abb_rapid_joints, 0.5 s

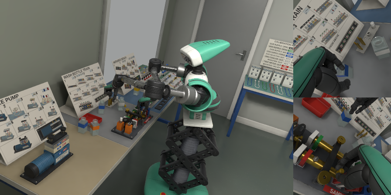R joints 99 6 -100 117 57 -103 127, 358 77 90, -1 1 -100, 96 -28 -1, 3, tips 14 37 124, 24 55 125, 5 56 125, -10 43 56, -22 41 51. L joints 114 38 -113 93 96 -40 9, 581 62 136, 1 0 -100, -70 71 -1, 13, tips 15 -27 124, 15 -67 125, 6 -43 74, -10 -40 66, -22 -39 59. Torso joints 227. Base. Camera 255 1543 882, 5 -91 -42, -98 -14 17
T_ROB_R: MoveAbsJ [98.5,5.9,-100.0,116.8,56.5,-103.1,126.5], vmax, fine, tool0;
T_ROB_R: g_MoveTo 3.1;
T_ROB_R: Set_thumb [14.5,37.3,123.8];
T_ROB_R: Set_index [23.8,54.7,125.1];
T_ROB_R: Set_middle [5.4,56.3,125.3];
T_ROB_R: Set_ring [-10.1,43.0,56.0];
T_ROB_R: Set_little [-21.8,41.5,51.0];
T_ROB_L: MoveAbsJ [114.1,38.0,-112.7,93.0,96.2,-39.7,9.0], vmax, fine, tool0;
T_ROB_L: g_MoveTo 13.3;
T_ROB_L: Set_thumb [15.5,-26.8,123.7];
T_ROB_L: Set_index [15.3,-67.0,125.3];
T_ROB_L: Set_middle [6.2,-43.3,74.1];
T_ROB_L: Set_ring [-9.8,-40.4,65.7];
T_ROB_L: Set_little [-21.5,-39.0,59.1];
Set_torso [226.8];
Set_base [0.0,0.0,0.0];

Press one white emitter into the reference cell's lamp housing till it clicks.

T_ROB_R: MoveAbsJ [98.5,5.8,-100.0,116.9,56.5,-103.1,126.6], vmax, fine, tool0;
T_ROB_R: g_MoveTo 8.0;
T_ROB_R: Set_thumb [14.4,34.2,124.3];
T_ROB_R: Set_index [23.6,57.0,125.3];
T_ROB_R: Set_middle [5.4,59.4,125.5];
T_ROB_R: Set_ring [-10.2,43.3,55.8];
T_ROB_R: Set_little [-21.2,40.7,51.3];
T_ROB_L: g_MoveTo 13.6;
T_ROB_L: Set_thumb [15.6,-26.7,123.8];
T_ROB_L: Set_index [14.9,-66.3,125.2];
T_ROB_L: Set_middle [6.1,-43.5,73.7];
T_ROB_L: Set_little [-21.1,-39.4,58.9];
